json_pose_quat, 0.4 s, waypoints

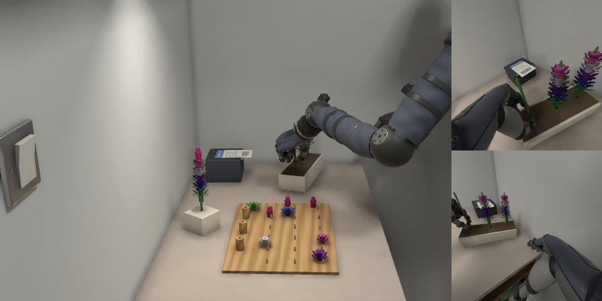R 335 -147 104, 34 37 -86, 78 -63 3, 96, tips 15 -12 123, 21 106 124, 4 106 125, -13 107 122, -28 104 102. L 560 5 90, -2 -42 -91, -100 8 -1, 11, tips 15 -28 124, 15 -65 126, 7 -43 70, -10 -41 63, -22 -40 57. Camera 115 1601 652, 36 -88 -30, -93 -37 -5
{"right": {"position": [0.335, -0.147, 0.104], "rotation": [0.100, -0.870, -0.418, -0.241], "gripper": 0.096, "thumb": [0.015, -0.012, 0.123], "index": [0.021, 0.106, 0.124], "middle": [0.004, 0.106, 0.125], "ring": [-0.013, 0.107, 0.122], "little": [-0.028, 0.104, 0.102]}, "left": {"position": [0.560, 0.005, 0.090], "rotation": [0.155, 0.663, -0.717, 0.150], "gripper": 0.011, "thumb": [0.015, -0.028, 0.124], "index": [0.015, -0.065, 0.126], "middle": [0.007, -0.043, 0.070], "ring": [-0.010, -0.041, 0.063], "little": [-0.022, -0.040, 0.057]}}

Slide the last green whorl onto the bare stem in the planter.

{"right": {"rotation": [0.099, -0.871, -0.417, -0.241]}, "left": {"position": [0.560, 0.005, 0.101], "gripper": 0.026, "thumb": [0.015, -0.016, 0.124], "index": [0.014, -0.078, 0.126], "middle": [0.006, -0.043, 0.074], "ring": [-0.010, -0.040, 0.066], "little": [-0.021, -0.039, 0.059]}}
